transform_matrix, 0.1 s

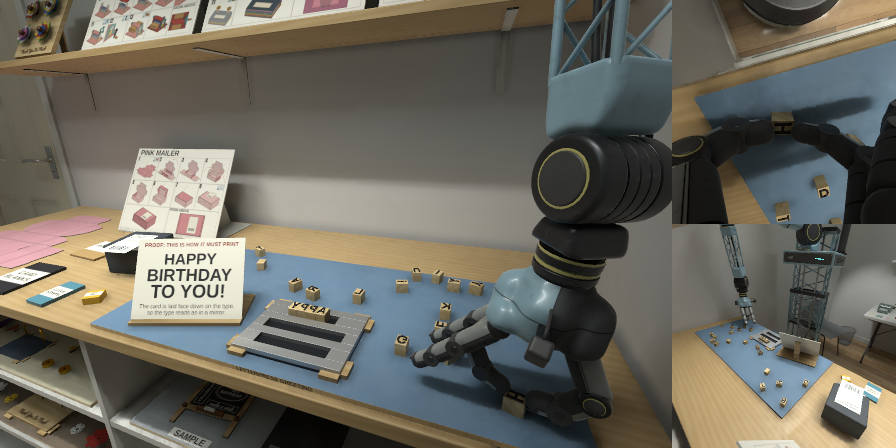R 391 -295 31, 6 12 -99, 43 89 14, 17, tips 0 -22 158, 30 115 165, 0 18 160, -30 115 165. Camera 16 -167 374, 92 22 -31, 23 -97 -3
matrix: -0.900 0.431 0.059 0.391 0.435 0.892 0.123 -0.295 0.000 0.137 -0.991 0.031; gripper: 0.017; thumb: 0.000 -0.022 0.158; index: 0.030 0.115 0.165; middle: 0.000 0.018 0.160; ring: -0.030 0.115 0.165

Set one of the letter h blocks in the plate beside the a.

matrix: -0.904 0.423 0.058 0.393 0.427 0.896 0.124 -0.294 0.000 0.137 -0.991 0.045; gripper: 0.002; thumb: 0.000 -0.021 0.157; index: 0.030 0.118 0.163; middle: 0.000 0.015 0.159; ring: -0.030 0.118 0.163
